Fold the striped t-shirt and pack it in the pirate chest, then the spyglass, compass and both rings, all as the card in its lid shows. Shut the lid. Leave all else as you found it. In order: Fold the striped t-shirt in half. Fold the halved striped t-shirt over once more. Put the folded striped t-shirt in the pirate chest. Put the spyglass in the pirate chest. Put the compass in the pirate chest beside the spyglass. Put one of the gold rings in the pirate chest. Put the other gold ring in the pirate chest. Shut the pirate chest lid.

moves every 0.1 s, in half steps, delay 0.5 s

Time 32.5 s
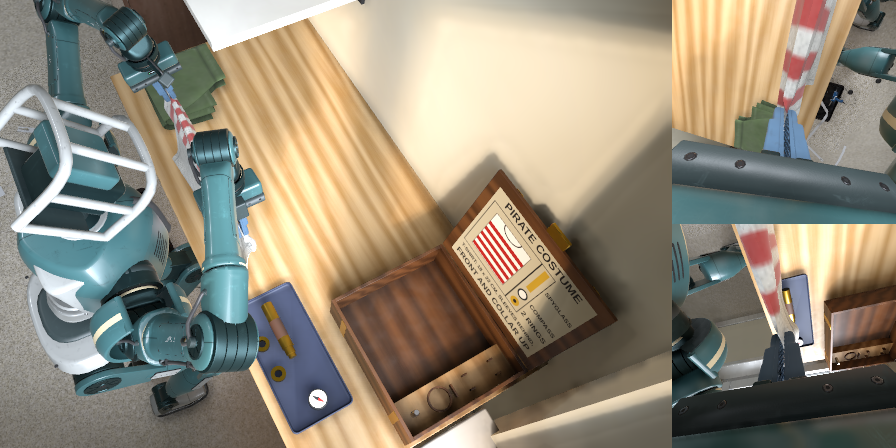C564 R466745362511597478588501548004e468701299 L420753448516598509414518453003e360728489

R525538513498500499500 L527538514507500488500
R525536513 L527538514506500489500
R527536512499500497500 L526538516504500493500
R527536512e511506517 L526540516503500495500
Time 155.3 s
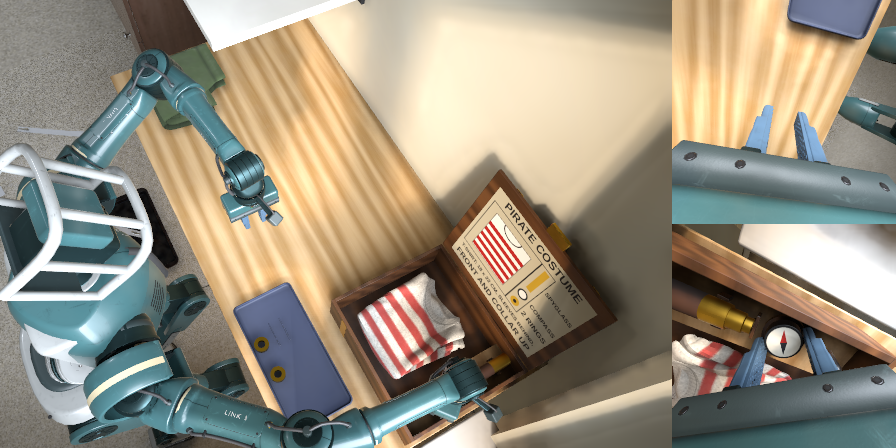C564 R569810298500600500462500407046e499751269 L467785388500600500412500452028e418731445

R454482505499484502500
R439488508499482502500
R426490508502480501500
R418492508502480501500
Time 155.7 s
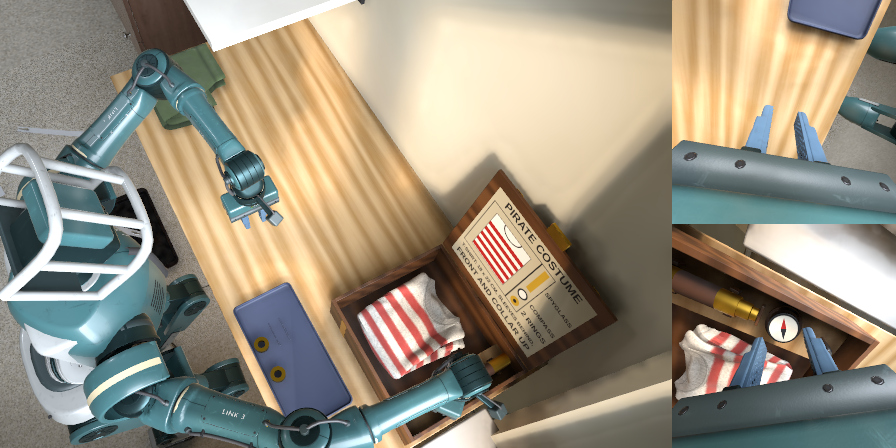C564 R569800298500600500462500407046e499746270 L467785388500600500412500452028e418731445

R417496508499480502500
R418498508499480502500
R424500511502482501500
R428504511501482503500
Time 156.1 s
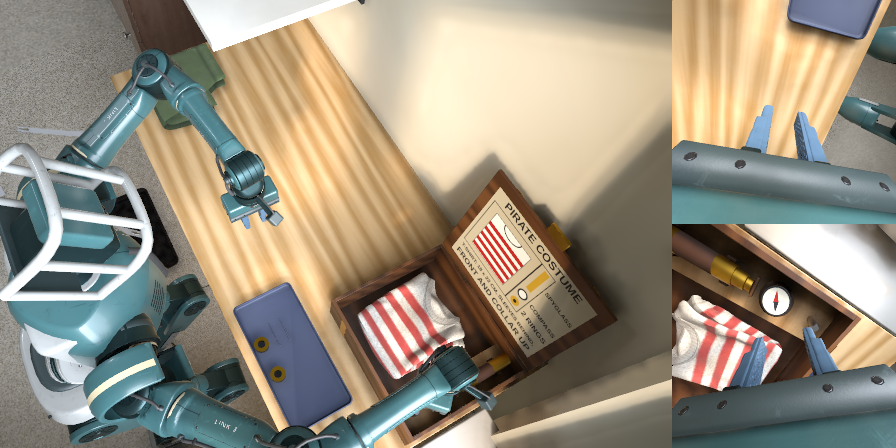C564 R559794299500600499472499404046e495743261 L467785388500600500412500452028e418731445

R429506514501482503500
R428508516501484503500
R429510519500484500500
R431512520500484500500
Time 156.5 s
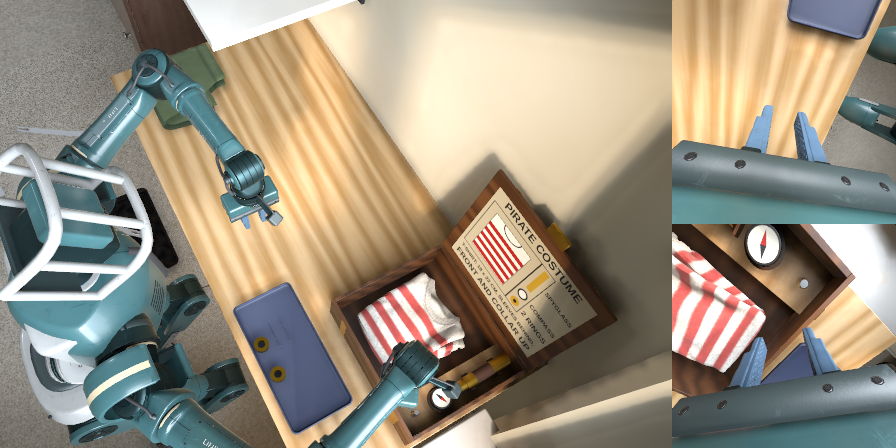C564 R542792301501600499487500401046e488744248 L467785388500600500412500452028e418731445

R432514518499484502500
R432516516501484503500
R432518516502484501500e488500489
R434520517500484500500e491500491
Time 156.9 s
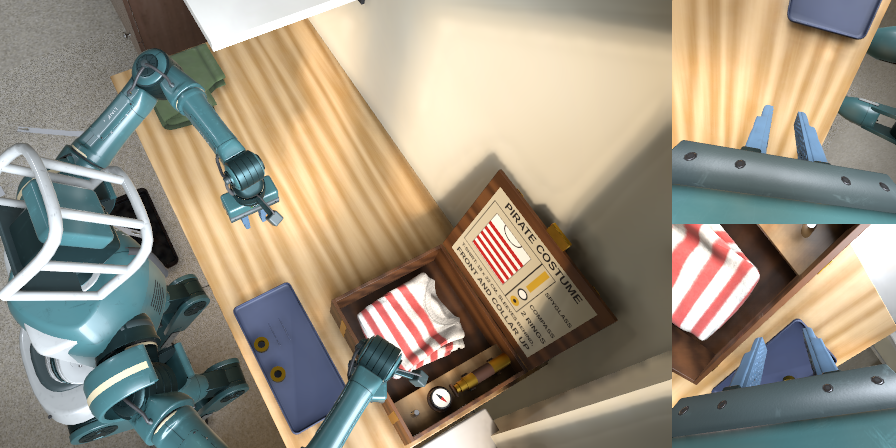C564 R527793303500600500500500400046e483747242 L467785388500600500412500452028e418731445

R436520513499484502500
R437524512501486503500
R441528509502488501500
R443536508500490500500
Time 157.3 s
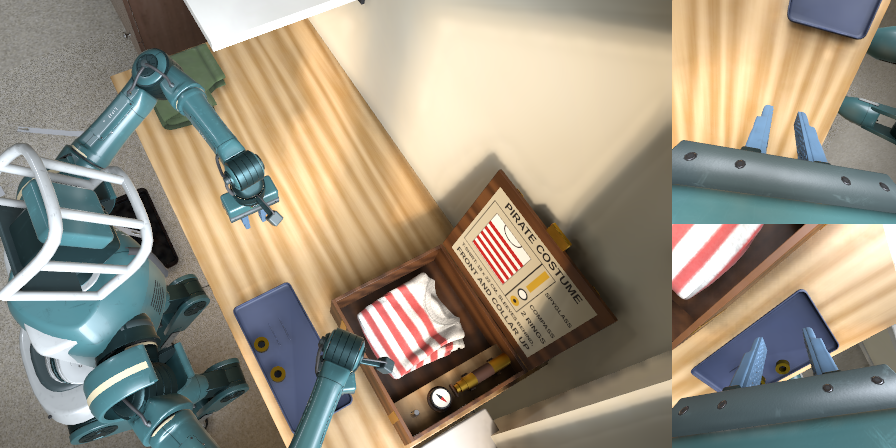C564 R512796307500600500512500401046e481749238 L467785388500600500412500452028e418731445

R446544507500492500500
R449546507500492500500
R457540504499494502500
R470530505499496502500
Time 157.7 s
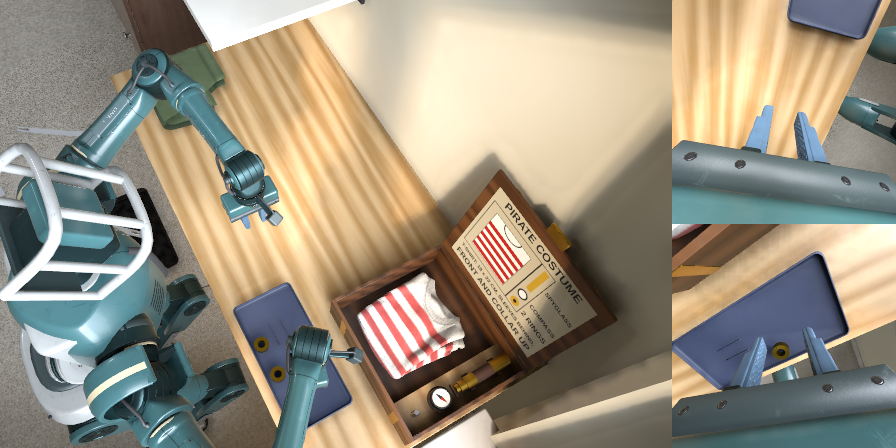C564 R498801310500600500523500403046e479750236 L467785388500600500412500452028e418731445

R486516501
R496506500500498500500
hold
hold
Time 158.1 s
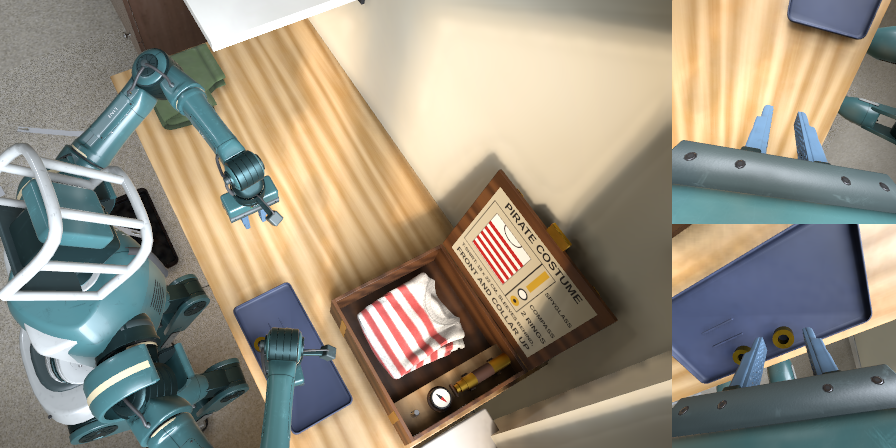C564 R486810311500600500530500404046e479752236 L467785388500600500412500452028e418731445

R498504499
R497510496
R497516496
R499518497
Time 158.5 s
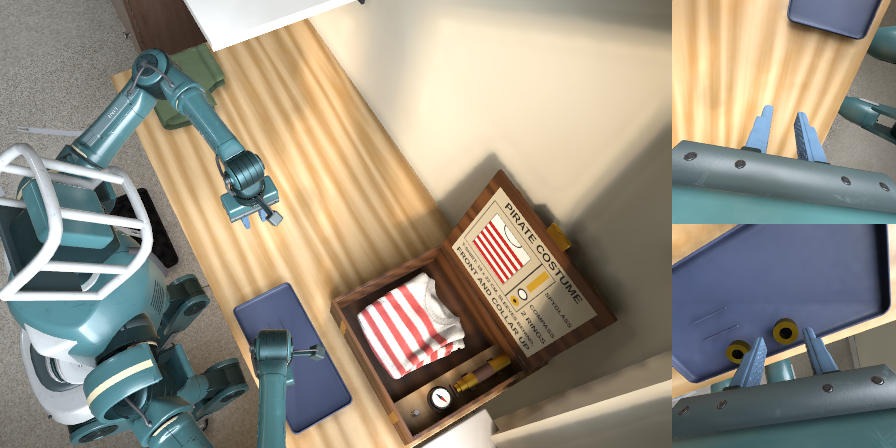C564 R482814311500600500532500405046e480753236 L467785388500600500412500452028e418731445

R499520497
R499522497
R500518500
R500512500
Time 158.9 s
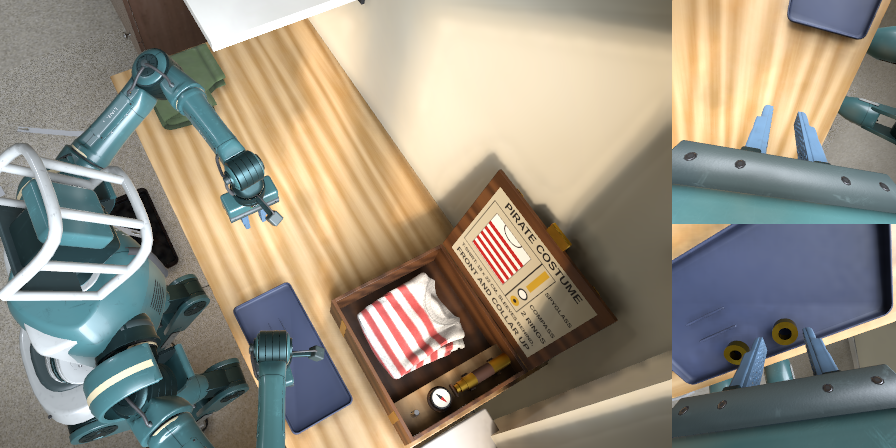C564 R481815311500600500532500405046e479754236 L467785388500600500412500452028e418731445

R502506501
hold
R500500500
hold
